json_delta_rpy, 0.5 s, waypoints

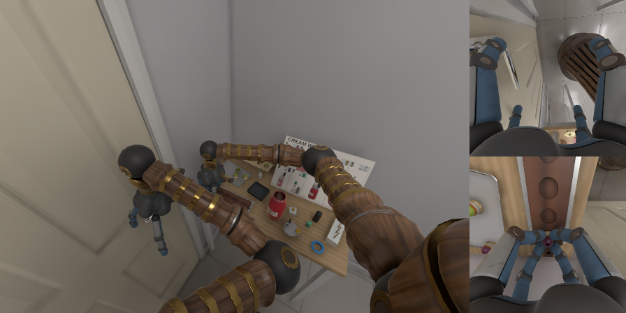R 716 -8 44, 10 4 -99, -9 100 3, 19, tips 0 -19 178, 19 0 178, 0 19 178, -20 0 178. L 471 160 221, 0 0 -100, 0 -100 0, 195, tips 0 110 179, 110 0 179, 0 -110 179, -110 0 179. Base. Camera 119 -17 811, 72 -14 -68, -19 -98 0

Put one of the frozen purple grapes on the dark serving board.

{"right": {"position": {"x": 0.0, "y": 0.0, "z": -6.0}, "rotation": {"roll": -0.3, "pitch": 0.2, "yaw": 0.0}, "grip": 0.02, "thumb": {"thumb_x": 0.0, "thumb_y": 5.0, "thumb_z": -2.0}, "index": {"index_x": -8.1, "index_y": 1.0, "index_z": -4.1}, "middle": {"middle_x": -1.1, "middle_y": -8.0, "middle_z": -4.0}, "ring": {"ring_x": 7.9, "ring_y": -1.1, "ring_z": -3.9}}, "left": {"position": {"x": 0.5, "y": 0.8, "z": 0.3}}, "base": {"forward": -0.1, "left": -0.1, "turn_left": 0.0}}
